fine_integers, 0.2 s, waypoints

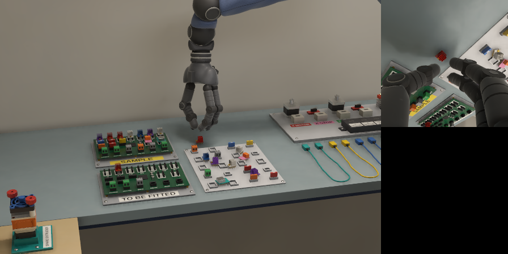R 882 -241 63, -10 22 -97, -99 11 13, 15, tips 0 -19 177, 15 18 178, -15 18 178. Base. Camera 5 1235 774, 48 -78 -39, -85 -52 -1
88193,-24113,6284,-20199,22905,3557,1483,0,-1917,17670,1517,1803,17814,-1517,1830,17778,0,0,0

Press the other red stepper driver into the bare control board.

88196,-23747,6195,-23054,21221,1621,1536,0,-1914,17675,1517,1794,17819,-1517,1839,17773,2,0,0
